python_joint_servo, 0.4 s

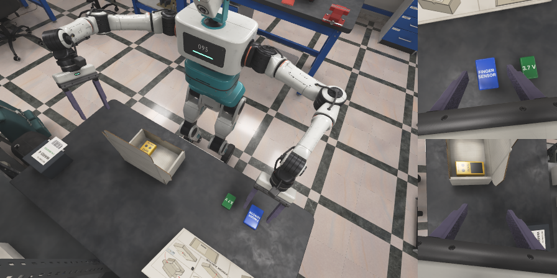R joints 95 49 -76 81 -79 85 -47, 580 -238 207, 24 36 -90, 96 -22 17, 86. L joints 103 74 -109 84 -90 59 9, 561 497 74, 42 -2 -91, -4 -100 0, 85. Torso joints 347. Base. Camera 809 375 847, -48 -22 -85, -50 86 6
right.servo_j([1.657, 0.863, -1.319, 1.406, -1.379, 1.481, -0.812])
right.gripper.move(0.086)
left.servo_j([1.796, 1.284, -1.898, 1.473, -1.564, 1.037, 0.156])
left.gripper.move(0.085)
torso.move(0.347)
base.move(0.000, 0.000, 0.000)

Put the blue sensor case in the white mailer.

right.servo_j([1.656, 0.864, -1.319, 1.407, -1.379, 1.480, -0.812])
left.servo_j([1.708, 1.268, -1.940, 1.450, -1.573, 0.906, 0.168])
